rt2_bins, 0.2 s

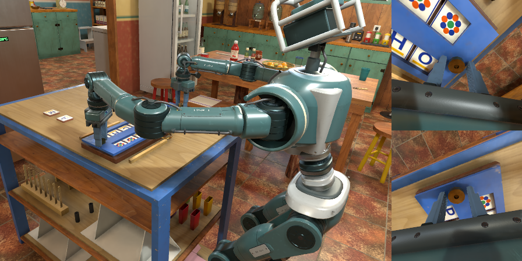R 601 -98 69, 1 0 -100, -100 8 -1, 38. L 575 381 70, 0 1 -100, -50 87 1, 38. Base. Camera -190 925 557, 51 -74 -43, -81 -59 7

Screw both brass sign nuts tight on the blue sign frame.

0 128 128 128 126 128 219 168 128 128 128 126 128 218 166 128 128 128
